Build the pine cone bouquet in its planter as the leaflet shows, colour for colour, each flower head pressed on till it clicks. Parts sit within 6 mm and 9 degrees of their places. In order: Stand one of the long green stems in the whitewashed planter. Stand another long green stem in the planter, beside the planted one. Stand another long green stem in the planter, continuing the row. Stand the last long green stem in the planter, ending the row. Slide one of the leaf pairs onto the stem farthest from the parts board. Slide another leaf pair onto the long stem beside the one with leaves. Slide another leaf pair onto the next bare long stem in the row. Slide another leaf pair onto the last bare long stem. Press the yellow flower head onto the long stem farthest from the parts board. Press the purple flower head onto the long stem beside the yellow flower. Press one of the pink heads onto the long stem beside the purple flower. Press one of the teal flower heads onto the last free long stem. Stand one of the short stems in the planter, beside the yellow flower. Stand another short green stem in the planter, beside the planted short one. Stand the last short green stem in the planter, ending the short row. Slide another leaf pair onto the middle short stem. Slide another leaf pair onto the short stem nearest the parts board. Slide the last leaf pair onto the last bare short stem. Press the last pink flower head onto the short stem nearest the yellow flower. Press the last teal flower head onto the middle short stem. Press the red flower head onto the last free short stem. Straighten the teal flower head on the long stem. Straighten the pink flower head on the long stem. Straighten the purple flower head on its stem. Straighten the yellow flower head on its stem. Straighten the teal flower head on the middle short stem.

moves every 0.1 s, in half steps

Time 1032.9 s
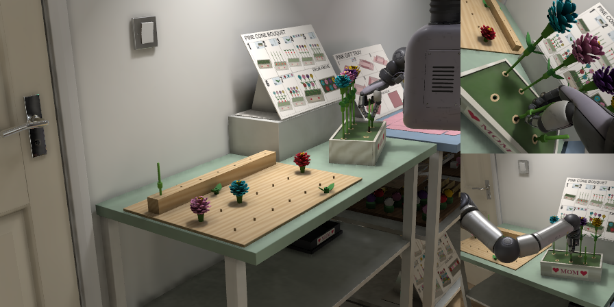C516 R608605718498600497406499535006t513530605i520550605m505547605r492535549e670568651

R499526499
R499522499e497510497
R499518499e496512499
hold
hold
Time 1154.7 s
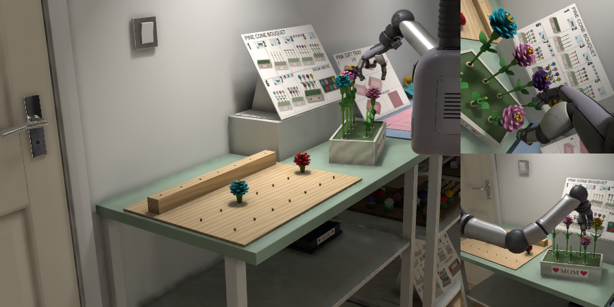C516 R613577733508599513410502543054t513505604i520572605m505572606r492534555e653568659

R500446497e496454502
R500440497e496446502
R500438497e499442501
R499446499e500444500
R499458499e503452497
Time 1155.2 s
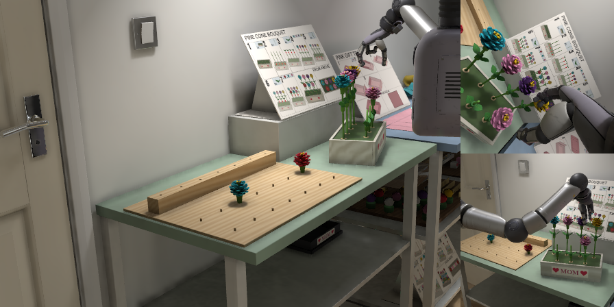C516 R613565733508599513410502543054t513505604i520572605m505572606r492534555e653558659

hold
hold
hold
hold
hold
B499501500
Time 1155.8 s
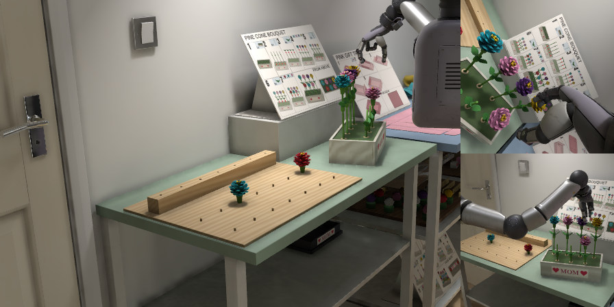C516 R613563733508599513410502543054t513505604i520572605m505572606r492534555e653554659

B493506500
B486512501
B485513501
hold
hold
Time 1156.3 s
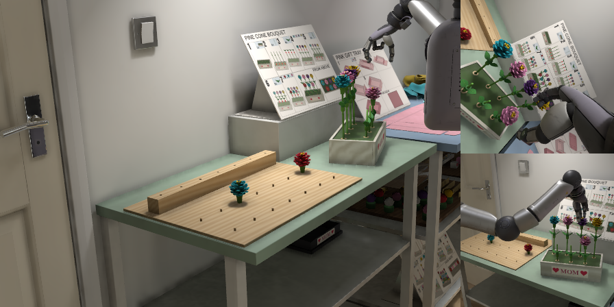C516 R617562726507599513410501543054t513505604i520572605m505572606r492534555e656554653

hold
hold
hold
hold
hold
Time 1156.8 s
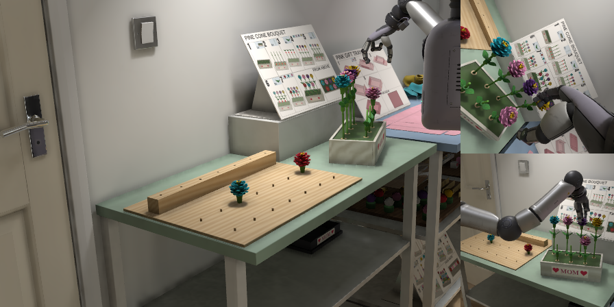C516 R616563728508599513410502543054t513505604i520572605m505572606r492534555e656554654

hold
hold
hold
hold
hold
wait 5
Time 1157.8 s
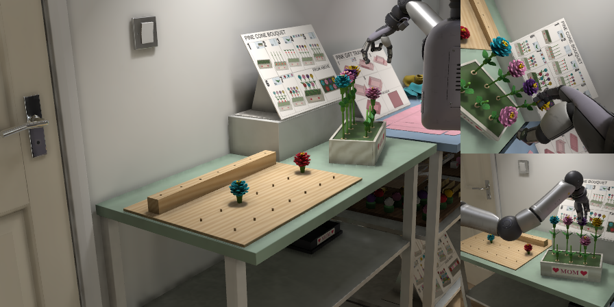C516 R616563728508599513410502543054t513505604i520572605m505572606r492534555e656554654

R491484489t500497500i500504500m500504500
R477468477
R452460452t500497500
R431464430500502500500
R413476411
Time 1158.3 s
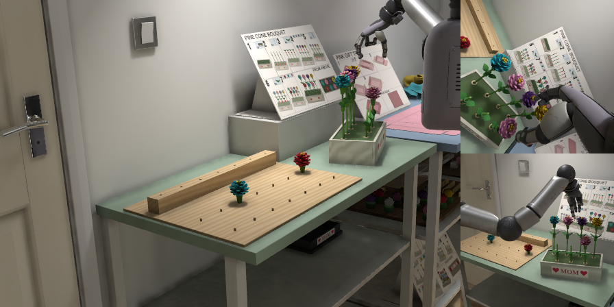C516 R608557720508599513410502544061t513502604i520576606m505576606r492534555e656554653

R405488402
R402496399499502501500
R401504398499502501500
R401508398499502501500
R401514398499502501500e489500506
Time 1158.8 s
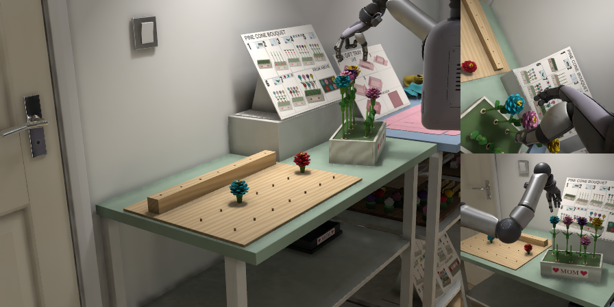C516 R588557700508599513411502545061t513502604i520576606m505576606r492534555e658556652

R401518398499502501500
R401520401499504501500
R401524401499504501500
R404526400499504501500
R404530400500504503500
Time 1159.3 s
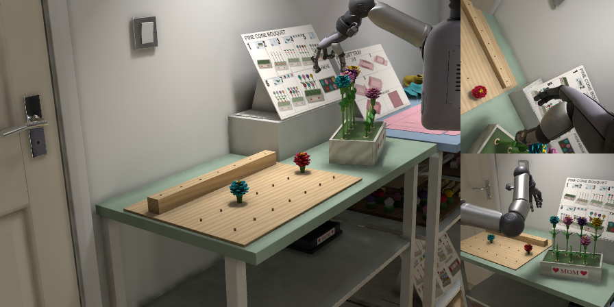C516 R568562679508599512412501548061t513502604i520576606m505576606r492534555e653552655

R404532400500504503500
R405534402500504503500
R405536402499504501500
R407540403499504501500
R406542405499506501500
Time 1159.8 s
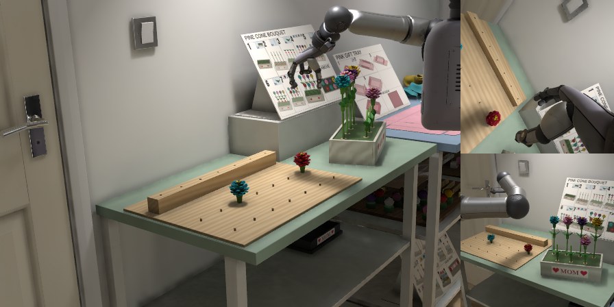C516 R549570659508599512414501550061t513502604i520576606m505576606r492534555e640539661

R406544405
R406546405499504504500
R408548404499504504500
R408552404500504503500
R410552406499504501500
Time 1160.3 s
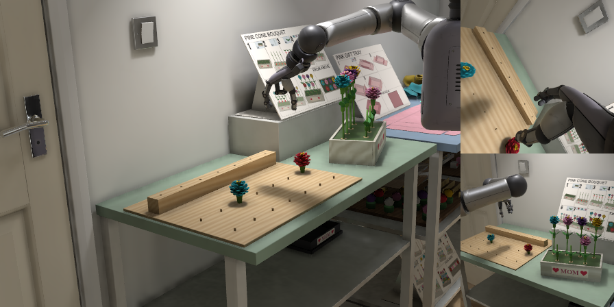C516 R530580639507599511415500553061t513502604i520576606m505576606r492534555e615525660

R410556406499504501500
R411558407e365498449
R413562408500502503500
R416566411500502503500
R417570412
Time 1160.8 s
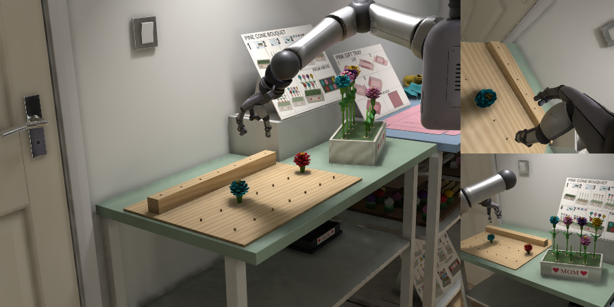C516 R512593621507599511417500555061t513502604i520576606m505576606r492534555e587523649

R422576416
R426580423499502501500
R443582441e431556439
R461578462e452556454
R484566485
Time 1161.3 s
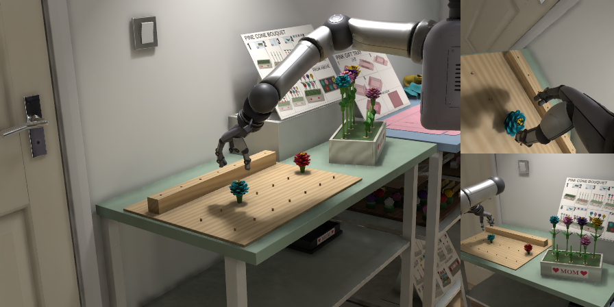C516 R500608608507599510417500556061t513502604i520576606m505576606r492534555e569532635

R499552501
R505530507
R504514504
hold
hold
hold
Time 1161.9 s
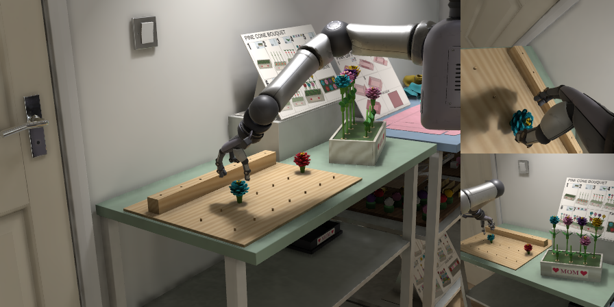C516 R499615608506599510417500556061t513502604i520576606m505576606r492534555e568536634

hold
hold
R504498498
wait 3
R507518507
R513536512503500500500
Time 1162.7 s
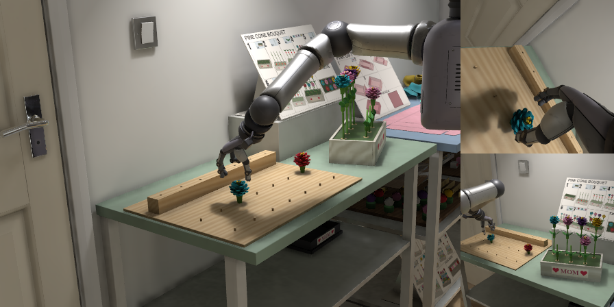C516 R500617609506599510417500556061t513502604i520576606m505576606r492534555e568536634

R516546515
R514542515
R509526508
hold
hold
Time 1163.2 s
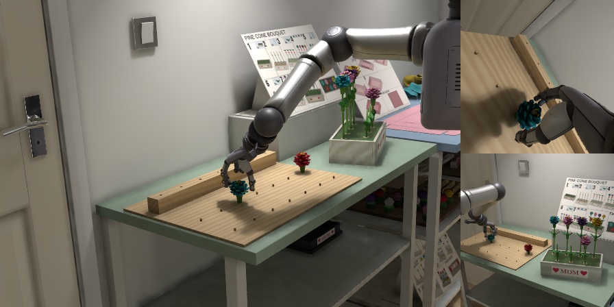C516 R502623611506599511417499556061t513502604i520576606m505576606r492534555e569540635

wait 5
R499498499t500509500i500492500m500492500
R497498497t500512500i500489500m500488500
Rt500512500i500489500m500488500
Rt500501500i500501500m500500499
Rt500505500i499501500m500499499r500500499
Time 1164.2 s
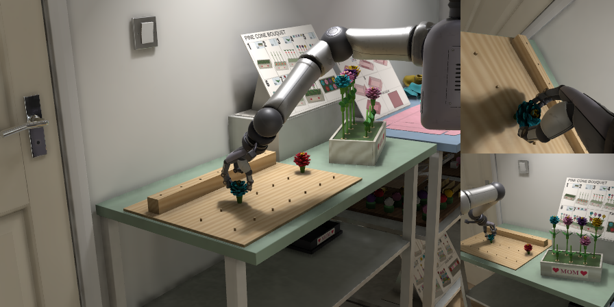C516 R502623611506599511417499556047t513509605i520568606m505568606r492534555e568540634

Rt501510499i499498500m500497499r500500497
Rt501511499i499496499m500495499
Rt501511499i500493499m500493499
Rt500511499m500492499r500500498
Rr500500498
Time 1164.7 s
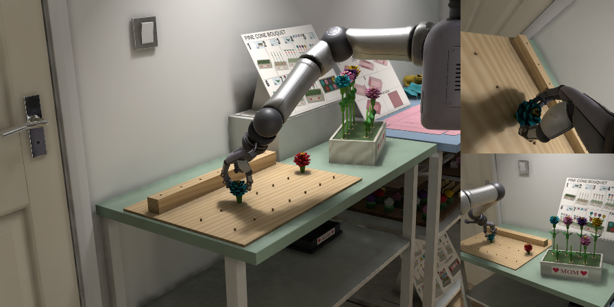C516 R502623611506599511417499556045t513511605i520569605m505569605r492534552e568540634

Rr500500498
Rr500500498
hold
Rr500501498
Rt501509499i499495500m500495499
Rt501507499i499496500m500496499
Rt501506500i499497500r500501499
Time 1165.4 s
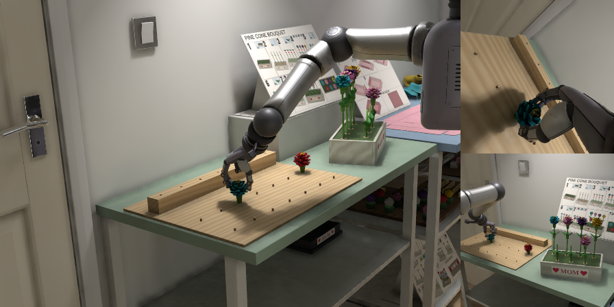C516 R502623611506599511417499556046t513510604i520568605m505568605r492535548e568540634

R501500499t500505500m500497500r500501500
Ri500498500r500500501
Rt500505500m501498500r500499502
Rt500504500r500499502
Rr500500502
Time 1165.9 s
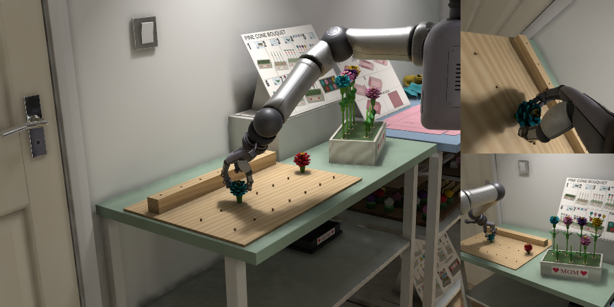C516 R502623611506599511417499556047t512509605i520569605m505569605r492535550e568540634

hold
R503500497r500500501
Rm500498500
Rt500503500i500499500
R501500499t500501500m500499500
Rt500499500i500501500m500501500
Rt500498500i500502500m500502500
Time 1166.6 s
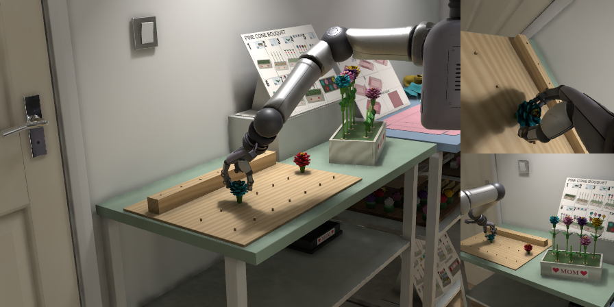C516 R502623611506599511417499556049t512509605i520570605m505570605r492535551e568540634

Rt500496500i500504500m500503500
Rt500495500i500505500m500504500
Rt500495500i500506500m500506500r500500502
Rr500499503
Rr500499503
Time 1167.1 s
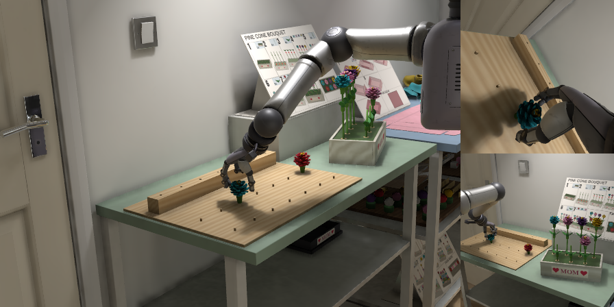C516 R502624611506599511417499556061t512503605i520577606m505577605r492534554e568540634

hold
Rr500500502
Rr500500501
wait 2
R501498499500494500500
R501496499499488501500
R501496499499486501500
R500496497499486501500e508502512
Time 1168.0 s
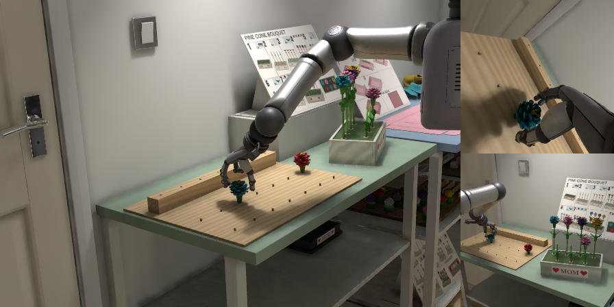C516 R502623611505599511414499551062t512502605i520577606m505577605r492534555e569539635

hold
hold
hold
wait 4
Rt500507500i500492500m500492500
Rt500510500i500489500m500488500
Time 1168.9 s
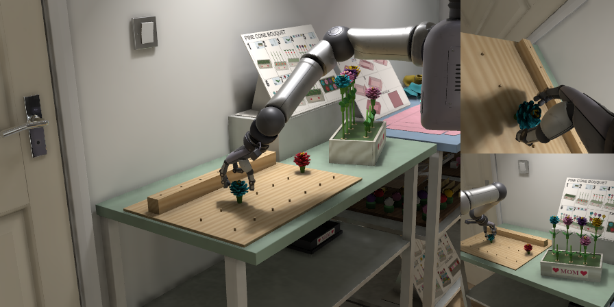C516 R502623611505599511413499549054t512506605i520572606m505573606r492534555e570540636

Rt500510500i500489500m500488500
Rt500510500i500495500m500495500
Rt501500500i499500500m500499500
Rt501505500i499498500m500497499r500500499
Rt501509499i499495499m500494498r500500497
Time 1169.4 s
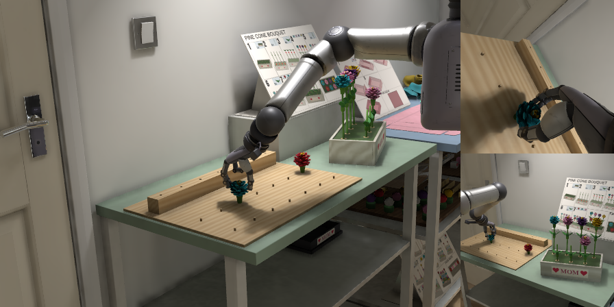C516 R502623611505599511413499549047t513509605i520568606m505568606r492534555e570540636

Rt500511499
Rt500512498i500494499m500493498
Rm500494499r500500498
Rr500500498
Rr500500498
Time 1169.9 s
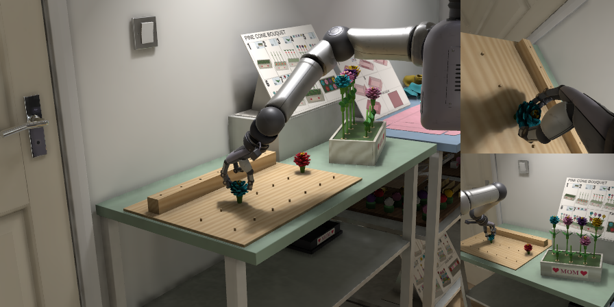C516 R502623611505599511413499549045t512509604i520567605m505567605r492534550e570540636

hold
Rr500500498
Rt501515498i499493499m500492498r500501498
Rt502527495i498487498m500486497
Rt503536490i498482497m500482495
Rt503536490r500501499
Rt504538488i498480495m499481494
Ri498480495
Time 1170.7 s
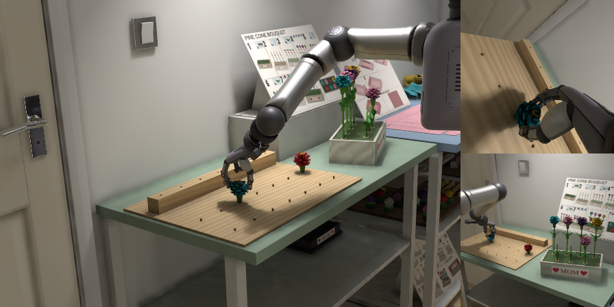C516 R502623611505599511413499549043t512511604i520566605m505566605r492535548e570540636

Rr500501499
R501500499
hold
R501494499
R501482499t504536489i498481496m500482495
R506458503
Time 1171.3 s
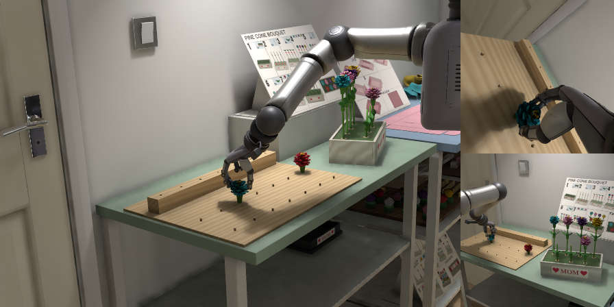C516 R502623611505599511413499549042t512511604i520566605m504566605r492536547e570539637

R515428508t503534490i498482496m500483495
R532408524t503533491
R556402542t503532491m501485496e570444560
R577410561i498483497
R593422573
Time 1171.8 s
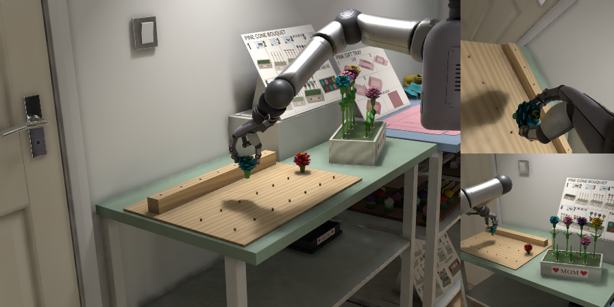C516 R509606618504599511413498549042t512511604i520566605m505565605r492536547e580529646

R601434579t503531492
R604442582500500497500
R604448582t503530492i498484496m500486496
R605450583t502529493i498484497e654524547
R605452583
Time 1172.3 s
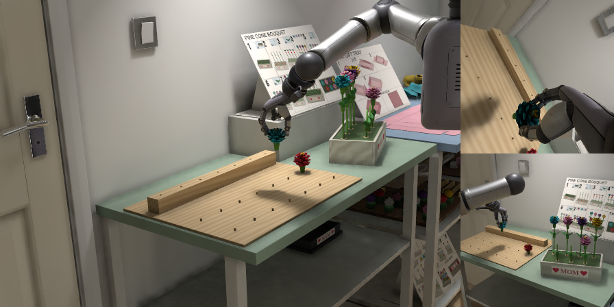C516 R530594635505599511413499549042t512511604i520566605m505565605r492536547e608526659

R605452583t503530493
R605452583
R604452582
R604454585500498497500
R604452585t503532491i498483496m499485495
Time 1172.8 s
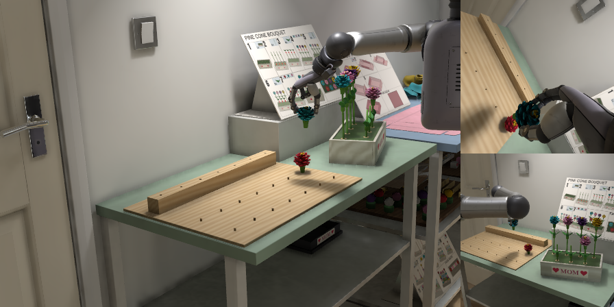C516 R551584653505599510413499549043t512511605i520566606m505565605r492536547e642542660

R602452586
R602450586t503534490i498482496m500484495
R601450588t504536489i498481496m500483495
R603450589
R601450591
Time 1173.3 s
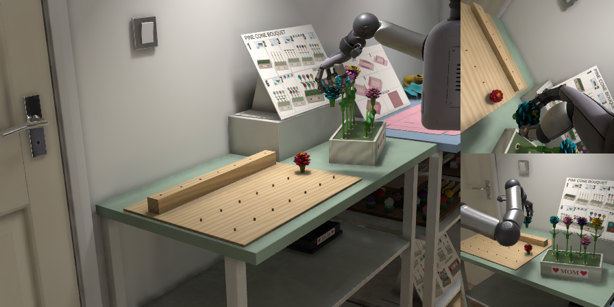C516 R572574671505599510412500548042t512511604i520566605m505565605r492536547e659559650

R600450589
R598450591t503534490
R598452591500500497500
R596454594t503532491i498482496m500485495
R594460595i498483496
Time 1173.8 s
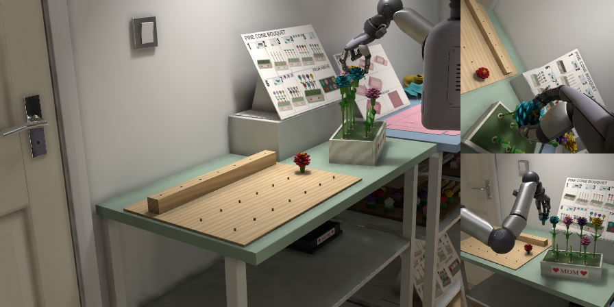C516 R593564691506599510412500548042t512511604i520566606m505565605r492536547e664562646

R590470600t503531492m500485496
R588488603e491490510
R572520599500500500500
R547558588
R521584567501500499500
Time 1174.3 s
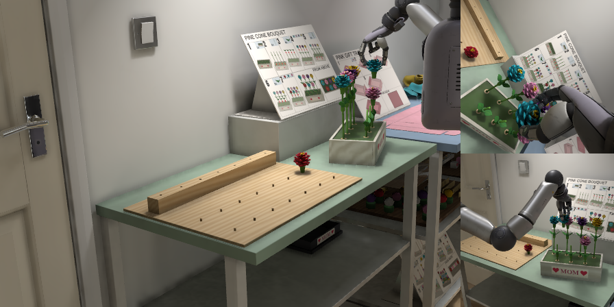C516 R609564712505599509412500547042t512511605i520566605m505565605r492536547e662561648

R500594543
R487584523
R485566511
R488542505
R492522500
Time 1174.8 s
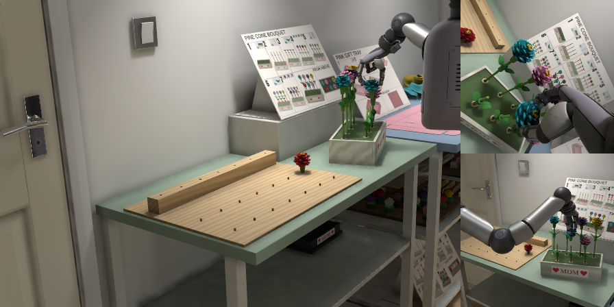C516 R608580718506599510412501547042t512511605i520566605m505565605r492536547e663563646

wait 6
R497498497
hold
hold
hold
hold
hold
